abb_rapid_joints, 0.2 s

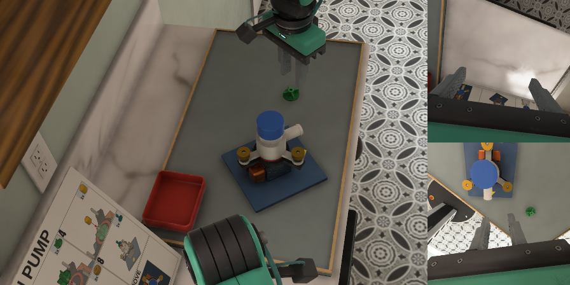R joints 100 58 -84 114 -79 101 14, 509 -280 231, -1 0 -100, 70 -71 0, 31. L joints 90 40 -76 103 -87 104 -117, 574 184 210, 0 0 -100, 0 100 0, 110. Torso joints 689. Base. Camera 495 464 980, 15 -60 -78, -99 -11 -10
T_ROB_R: MoveAbsJ [99.9,57.6,-83.7,114.4,-78.8,101.2,13.6], vmax, fine, tool0;
T_ROB_R: g_MoveTo 30.6;
T_ROB_L: MoveAbsJ [90.4,40.5,-76.3,102.8,-86.6,103.6,-117.2], vmax, fine, tool0;
T_ROB_L: g_MoveTo 110.0;
Set_torso [689.3];
Set_base [0.0,0.0,0.0];

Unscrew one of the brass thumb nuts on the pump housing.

T_ROB_R: MoveAbsJ [101.1,57.3,-86.2,113.3,-78.8,99.7,39.1], vmax, fine, tool0;
T_ROB_L: MoveAbsJ [90.6,40.4,-76.2,102.8,-86.5,103.7,-117.2], vmax, fine, tool0;
Set_torso [687.7];
Set_base [-0.1,0.0,0.0];
